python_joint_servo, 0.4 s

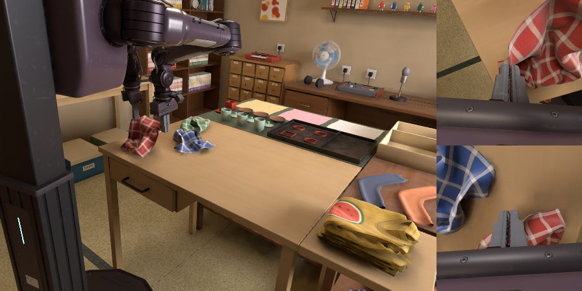R joints 83 22 -106 99 -73 -13 86, 430 -60 883, 7 -2 -100, -98 17 -7, 3. L joints 76 33 -94 101 -77 -20 114, 459 101 900, 13 -2 -99, -67 -74 -8, 2. Torso joints 795. Base. Camera -593 -692 1332, 86 34 -39, 39 -92 6
right.servo_j([1.453, 0.385, -1.855, 1.724, -1.267, -0.230, 1.504])
right.gripper.move(0.003)
left.servo_j([1.332, 0.574, -1.644, 1.761, -1.338, -0.352, 1.989])
left.gripper.move(0.002)
torso.move(0.795)
base.move(0.000, 0.000, 0.000)

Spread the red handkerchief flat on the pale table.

right.servo_j([1.523, 0.456, -1.881, 1.836, -1.259, -0.229, 1.256])
right.gripper.move(0.005)
left.servo_j([1.513, 0.583, -1.767, 1.954, -1.336, -0.301, 2.196])
left.gripper.move(0.004)
torso.move(0.792)
